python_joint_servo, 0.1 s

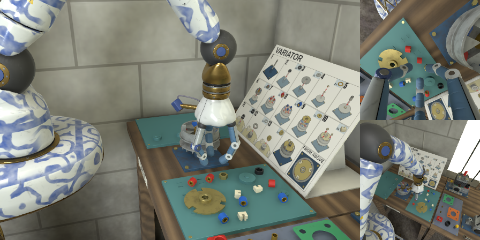R joints 6 31 -5 114 5 36 -36, 475 -72 880, 0 1 -100, 92 38 0, 31, tips 0 -26 147, 19 11 147, -20 11 147. Torso joints 544. Base. Camera 205 -702 1265, 26 88 -40, 96 -29 0
arm.servo_j([0.104, 0.545, -0.085, 1.982, 0.083, 0.623, -0.637])
arm.gripper.move(0.031)
arm.move_thumb(0.000, -0.026, 0.147)
arm.move_index(0.019, 0.011, 0.147)
arm.move_middle(-0.020, 0.011, 0.147)
torso.move(0.544)
base.move(0.000, 0.000, 0.000)

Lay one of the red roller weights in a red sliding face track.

arm.servo_j([0.098, 0.584, -0.095, 1.992, 0.104, 0.570, -0.588])
arm.gripper.move(0.018)
arm.move_thumb(0.000, -0.022, 0.146)
arm.move_index(0.014, 0.008, 0.144)
arm.move_middle(-0.013, 0.008, 0.145)
